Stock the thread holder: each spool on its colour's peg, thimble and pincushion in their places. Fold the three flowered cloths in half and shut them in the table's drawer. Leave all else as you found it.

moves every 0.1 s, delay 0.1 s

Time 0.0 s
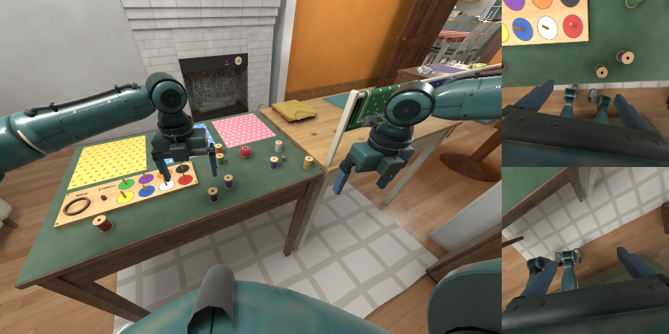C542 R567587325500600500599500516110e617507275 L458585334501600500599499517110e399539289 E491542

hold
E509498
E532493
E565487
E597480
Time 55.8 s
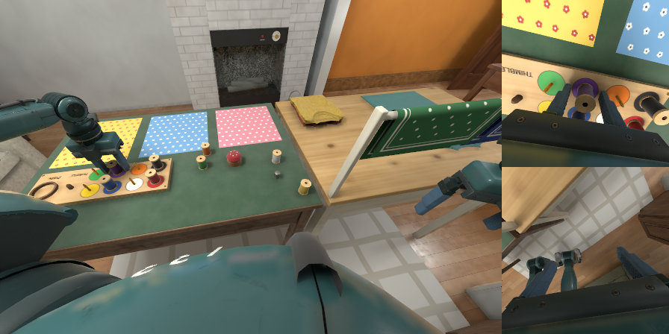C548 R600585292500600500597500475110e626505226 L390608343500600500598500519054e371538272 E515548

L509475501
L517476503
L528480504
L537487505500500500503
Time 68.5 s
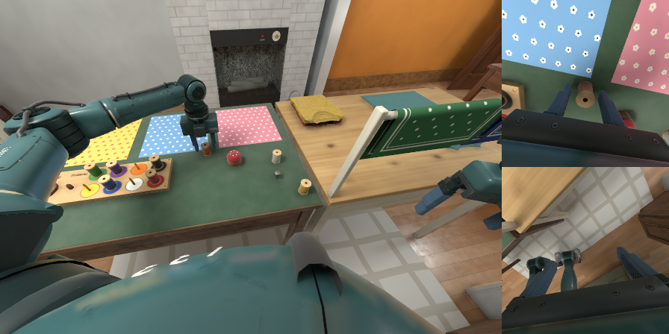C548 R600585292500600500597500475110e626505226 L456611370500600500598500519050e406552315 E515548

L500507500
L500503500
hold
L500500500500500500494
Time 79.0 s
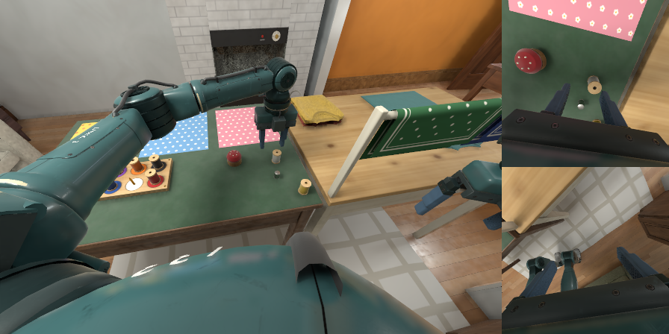C548 R600585292500600500597500475110e626505226 L516598360500600500598500518051e448547326 E515548

L509525502
L504523501
L501521500
L500517500
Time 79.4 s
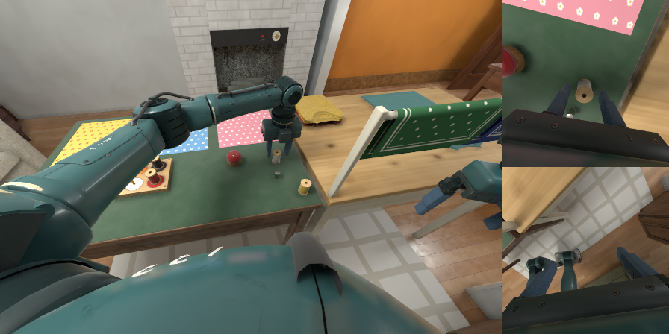C548 R600585292500600500597500475110e626505226 L520607361500600500598500518051e454552324 E515548

L500512500
L500507500
hold
L500501500
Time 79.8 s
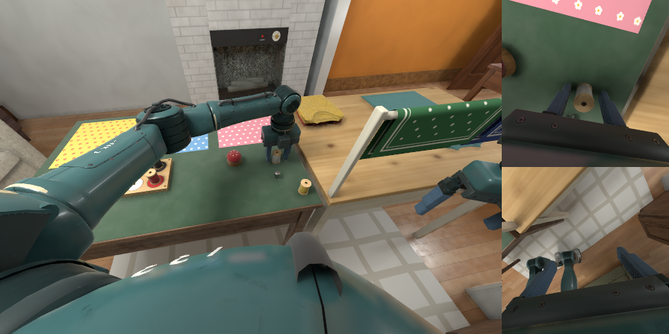C548 R600585292500600500597500475110e626505226 L520613361500600500598500519051e455555324 E515548

L500500500500500500494
hold
hold
L500500500500500500494
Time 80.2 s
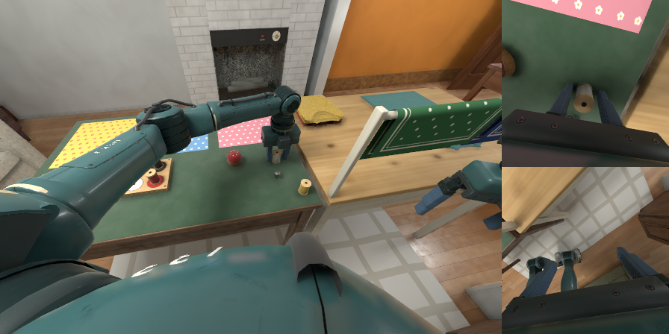C548 R600585292500600500597500475110e626505226 L520613361500600500598500518045e455555324 E515548

hold
L500500500500500500494
hold
L500500500500500500494
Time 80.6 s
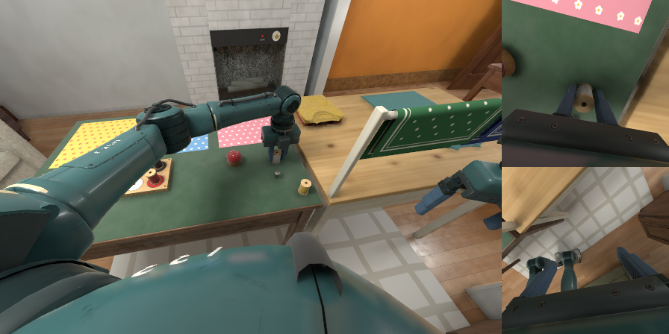C548 R600585292500600500597500475110e626505226 L520613361500600500598500518033e455555324 E515548

hold
L500500500500500500494
hold
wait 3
L500497500
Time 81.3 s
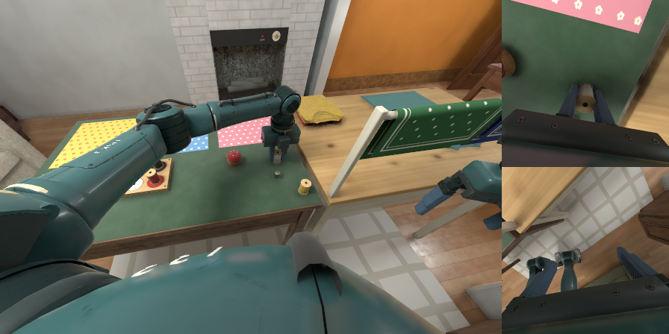C548 R600585292500600500597500475110e626505226 L520613361500600500598500518028e455555324 E515548

L500492500
L499486500
L499480500
L496475499e493486503
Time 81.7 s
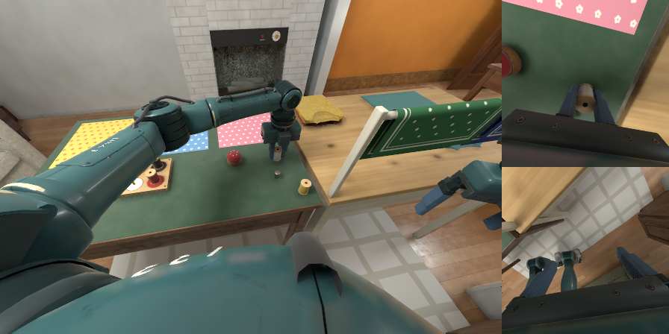C548 R600585292500600500597500475110e626505226 L519609361500600500598500518028e454554324 E515548

L491472497e488484504
L482475495
L473481493
L465488491
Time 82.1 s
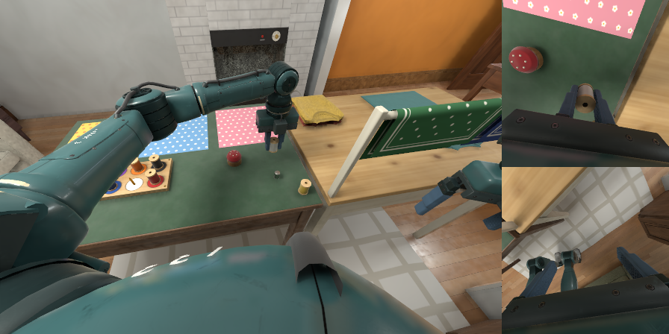C548 R600585292500600500597500475110e626505226 L515598360500600501598500518028e448548326 E515548

L460494490
L457498489
L456500489
L456500489
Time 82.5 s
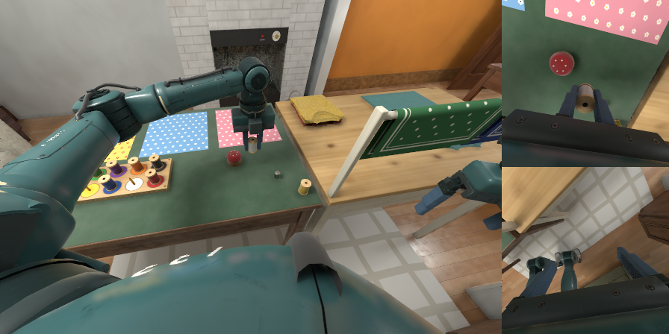C548 R600585292500600500597500475110e626505226 L496595355500600501598499518028e430548324 E515548

L456501489e459498487
L457501489499500500500e458495484
L456500489e461497482
L456500489
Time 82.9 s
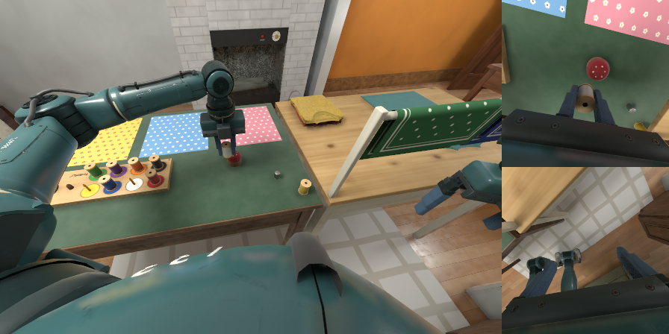C548 R600585292500600500597500475110e626505226 L479595350500600501598499518028e411548318 E515548

L457500489
L457500489
L457500489
L456500489
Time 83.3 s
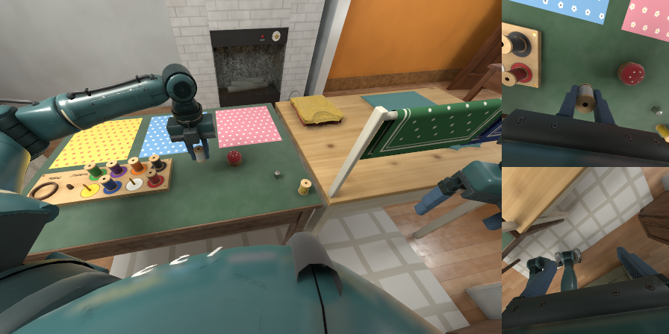C548 R600585292500600500597500475110e626505226 L457595345500600501598499518028e395547308 E515548

L456500489499499500500
L457500489
L457500489
L457500489
